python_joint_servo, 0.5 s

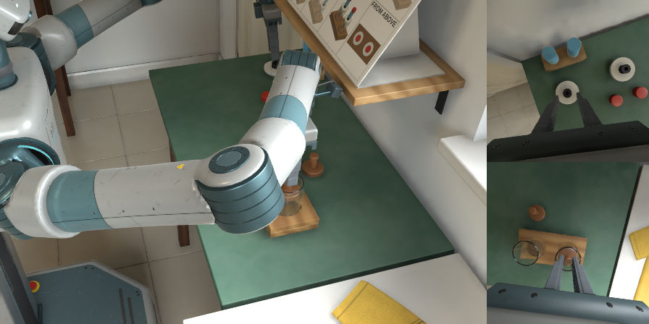R joints 117 36 -106 101 -69 86 -119, 593 -184 922, 0 0 -100, 1 -100 0, 21. L joints 96 44 -85 67 89 -92 14, 755 401 873, 13 -3 -99, -17 -99 0, 44. Torso joints 520. Base. Camera 251 -992 1720, 21 72 -66, 96 -27 1
right.servo_j([2.041, 0.626, -1.853, 1.762, -1.202, 1.509, -2.077])
right.gripper.move(0.021)
left.servo_j([1.677, 0.763, -1.486, 1.178, 1.549, -1.611, 0.249])
left.gripper.move(0.044)
torso.move(0.520)
base.move(0.000, 0.000, 0.000)

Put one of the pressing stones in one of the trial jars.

right.servo_j([1.984, 0.634, -1.880, 1.800, -1.263, 1.447, -2.052])
right.gripper.move(0.013)
left.servo_j([1.677, 0.764, -1.486, 1.179, 1.549, -1.612, 0.249])
